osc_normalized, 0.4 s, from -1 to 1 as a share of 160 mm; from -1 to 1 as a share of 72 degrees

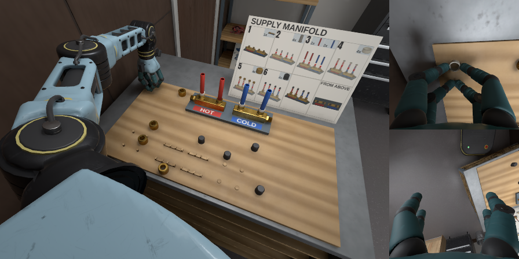R 447 -320 360, 0 0 -100, 0 100 0, 112, tips 19 -66 131, 19 66 131, -19 66 131, -19 -66 131. L 440 625 29, -8 -3 -100, 32 -95 0, 17, tips 18 17 131, 19 -16 131, -19 -5 131, -19 8 131. Base. Head 44 53. Camera 107 51 560, 44 42 -80, 69 -72 0

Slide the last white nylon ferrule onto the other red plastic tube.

[0.001, 0.004, 0.001, 0.000, 0.000, 0.000, -1.00, 0.000, 0.000, 0.000, 0.000, 0.000, 0.000, 0.000, 0.000, 0.000, 0.000, 0.000, 0.000, 0.019, -0.073, 0.360, -0.001, 0.000, -0.011, 0.97, 0.000, 0.000, 0.000, 0.000, 0.006, -0.002, 0.000, 0.000, 0.000, 0.000, 0.000, 0.000, 0.000, 0.000, 0.000, 0.000, 0.000]
